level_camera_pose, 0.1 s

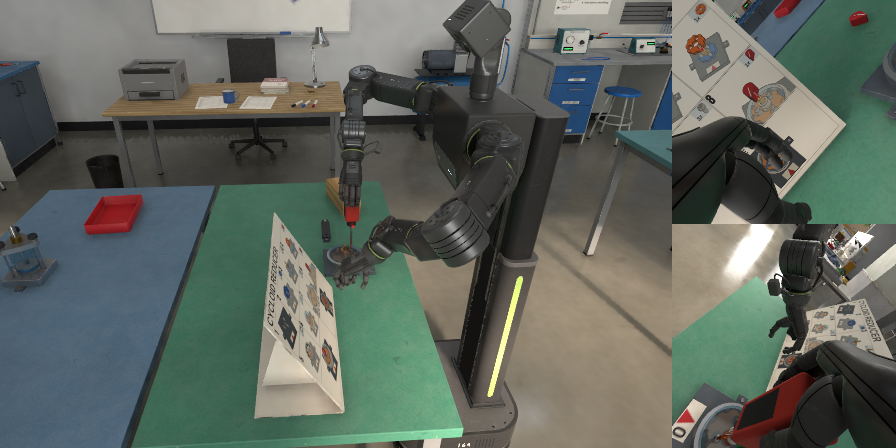R 57 633 1193, -1 100 0, -6 0 -100, 36, tips 8 9 104, 19 56 105, 4 60 105, -10 63 102, -23 54 92. L 45 765 963, 0 100 0, 99 0 -11, 42, tips 12 -12 104, 20 -67 105, 5 -67 105, -8 -34 55, -18 -33 50. Base. Camera 854, 0 51 86, 100 0 0
R514658548499600500494500400036t500500500i500500500m500500500r500500500l500500500 L511691491500600500599500489042t500500500i500500500m500500500r500500500l500500500 B500500500

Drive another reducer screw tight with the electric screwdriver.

R514658549499600500511500401021t519537489i498483494m499489496r499495499 Lr500500499
